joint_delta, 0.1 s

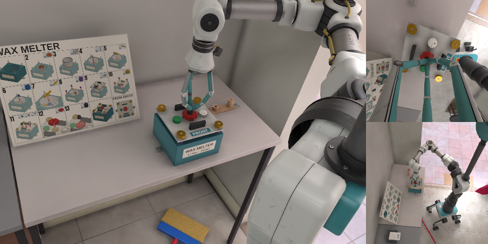R joints 111 65 -107 110 -84 86 76, 456 -271 159, 1 0 -100, -85 53 -1, 0, tips 0 -5 199, 6 3 199, -3 3 199. Torso joints 319. Base. Camera 0 390 753, 45 -63 -64, -74 -66 13

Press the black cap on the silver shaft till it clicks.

R489498493496493490498501t500509497i490495497m510494497 T499 B500500500
